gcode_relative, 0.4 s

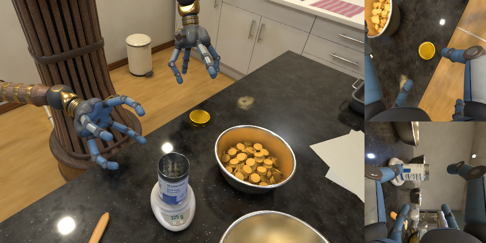R 804 -196 152, 98 22 -2, 17 -69 71, 143, tips 0 -81 179, 80 0 179, 0 81 179, -81 1 179. L 701 177 148, 46 -19 -86, -39 -92 0, 110, tips 0 65 179, 146 0 157, 0 -65 179, -146 0 157. Camera 1252 -421 672, -53 51 -68, 67 74 4

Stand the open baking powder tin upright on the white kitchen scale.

T1 G91 G1 X-0.8 Y0.7 Z0.3 A0.0 B0.0 C0.0 S142.8
T2 G91 G1 X-1.7 Y1.5 Z0.4 A0.0 B0.0 C0.0 S109.5
